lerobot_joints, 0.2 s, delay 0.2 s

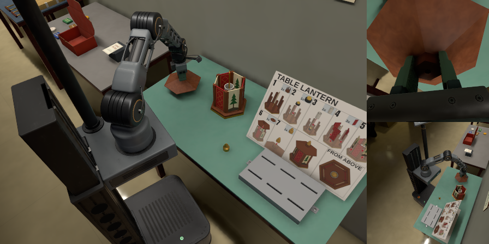R joints -43 57 83 -1 40 -120, 449 356 870, 1 0 -100, -30 -96 0, 35. Torso joints 585. Base. Camera -14 -669 1754, 26 62 -74, 86 -49 -11
{"j1.pos": -42.6, "j2.pos": 56.6, "j3.pos": 83.1, "j4.pos": -0.6, "j5.pos": 40.1, "j6.pos": -119.8, "grip.pos": 38, "t1.pos": 585.0, "forward.pos": 0.0, "left.pos": 0.0, "turn_left.pos": 0.0}

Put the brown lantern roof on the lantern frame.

{"j1.pos": -39.2, "j2.pos": 44.0, "j3.pos": 87.9, "j4.pos": -0.5, "j5.pos": 48.0, "j6.pos": -123.3, "grip.pos": 32, "t1.pos": 585.1, "forward.pos": 0.0, "left.pos": 0.0, "turn_left.pos": 0.0}
